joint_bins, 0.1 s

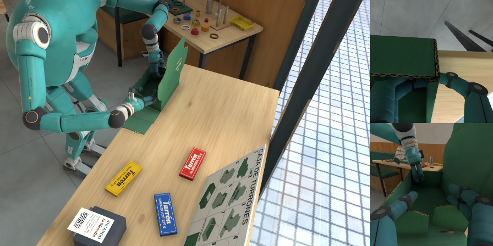R joints 42 51 -19 95 133 -56 1, 501 -107 84, 12 99 -8, 99 -11 13, 57, tips 0 -35 145, 12 39 146, -12 39 147. L joints 85 53 -61 120 59 -93 -9, 482 106 27, 31 -1 -95, 2 100 0, 4, tips 0 11 128, 12 -11 129, -12 -11 130. Torso joints 395. Base. Camera 932 -1086 959, -17 69 -70, 94 33 10

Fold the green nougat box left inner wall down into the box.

134 131 126 131 128 127 138 138 128 127 128 128 129 128 128 129 128 128 128 128 128 128 128 128 0 128 128 128 128 128 128 128 128 128 128 128 128 128
